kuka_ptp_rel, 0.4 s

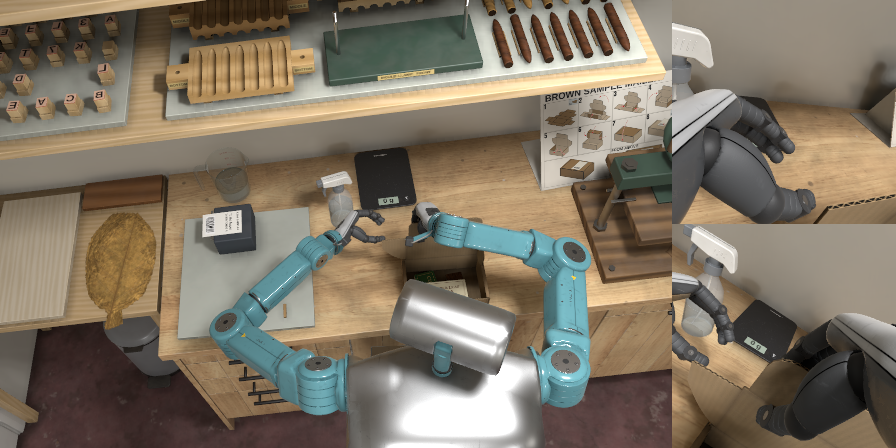R joints 79 19 -67 110 44 -94 79, 485 6 228, 4 21 -98, 100 5 5, 24, tips 15 27 125, 21 66 125, 4 66 125. L joints 55 50 -63 102 67 -24 70, 543 102 155, 4 -86 -50, -100 -4 0, 40, tips 15 -20 124, 21 -74 126, 4 -75 125. Torso joints 384. Base. Camera -391 107 1676, 53 6 -84, -1 -100 -8

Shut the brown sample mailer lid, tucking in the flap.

R: GRIP(8.7)
R: SET_thumb({thumb_x 0.2, thumb_y 5.7, thumb_z 0.0})
R: SET_index({index_x 0.0, index_y -6.0, index_z 0.1})
R: SET_middle({middle_x 0.0, middle_y -6.3, middle_z 0.1})
L: PTP_REL {A1 -0.87, A2 -2.58, A3 1.20, A4 0.34, A5 -5.17, A6 -1.85, A7 3.98}
